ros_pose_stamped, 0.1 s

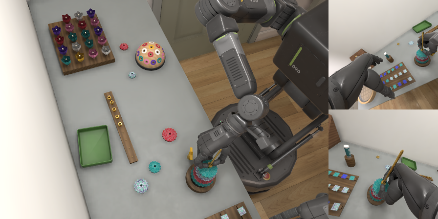R 573 64 136, 16 34 -93, 93 -37 2, 3, tips 17 33 106, 18 59 107, 7 43 69, -10 41 61, -21 40 55. L 534 278 292, -2 -8 -100, -98 20 0, 96, tips 15 12 123, 21 -106 124, 4 -106 125, -13 -107 122, -28 -104 102. Camera 901 168 978, -34 -34 -88, -82 56 9
right_pose: {position: {x: 0.5729, y: 0.0644, z: 0.1360}, orientation: {x: -0.811, y: -0.553, z: -0.163, w: 0.098}}
right_gripper: {position: 0.0034}
right_thumb: {thumb_x: 0.0172, thumb_y: 0.0329, thumb_z: 0.1064}
right_index: {index_x: 0.0182, index_y: 0.0593, index_z: 0.1071}
right_middle: {middle_x: 0.0065, middle_y: 0.0433, middle_z: 0.0686}
right_ring: {ring_x: -0.0103, ring_y: 0.0412, ring_z: 0.0611}
right_little: {little_x: -0.0213, little_y: 0.0401, little_z: 0.0553}
left_pose: {position: {x: 0.5343, y: 0.2775, z: 0.2925}, orientation: {x: 0.631, y: -0.775, z: 0.027, w: 0.033}}
left_gripper: {position: 0.0960}
left_thumb: {thumb_x: 0.0151, thumb_y: 0.0120, thumb_z: 0.1231}
left_index: {index_x: 0.0211, index_y: -0.1056, index_z: 0.1242}
left_middle: {middle_x: 0.0040, middle_y: -0.1062, middle_z: 0.1253}
left_ring: {ring_x: -0.0125, ring_y: -0.1069, ring_z: 0.1215}
left_little: {little_x: -0.0281, little_y: -0.1044, little_z: 0.1022}

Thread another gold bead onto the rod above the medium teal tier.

right_pose: {position: {x: 0.5727, y: 0.0641, z: 0.1224}, orientation: {x: -0.812, y: -0.552, z: -0.163, w: 0.097}}
right_gripper: {position: 0.0010}
right_thumb: {thumb_x: 0.0171, thumb_y: 0.0342, thumb_z: 0.1057}
right_index: {index_x: 0.0181, index_y: 0.0567, index_z: 0.1058}
right_middle: {middle_x: 0.0065, middle_y: 0.0433, middle_z: 0.0692}
right_ring: {ring_x: -0.0105, ring_y: 0.0414, ring_z: 0.0609}
right_little: {little_x: -0.0208, little_y: 0.0402, little_z: 0.0553}
left_pose: {position: {x: 0.5340, y: 0.2771, z: 0.2927}, orientation: {x: 0.631, y: -0.775, z: 0.027, w: 0.032}}
